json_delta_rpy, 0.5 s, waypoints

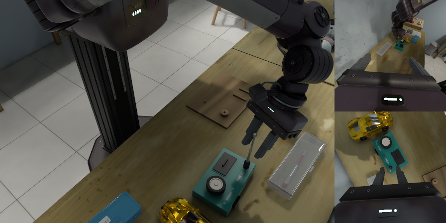R 544 -137 108, -16 -36 -92, -91 42 0, 32. L 502 251 269, 28 -88 -39, -94 -33 7, 110. Base. Camera 633 -543 619, -44 54 -72, 80 59 -5

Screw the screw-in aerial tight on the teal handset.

{"right": {"position": {"x": -7.2, "y": -1.4, "z": -18.4}, "rotation": {"roll": -6.0, "pitch": 2.9, "yaw": 56.6}}, "left": {"position": {"x": -0.2, "y": -0.4, "z": 0.4}, "rotation": {"roll": 0.1, "pitch": -0.1, "yaw": 0.0}}, "base": {"forward": -0.1, "left": 0.0, "turn_left": 0.0}}
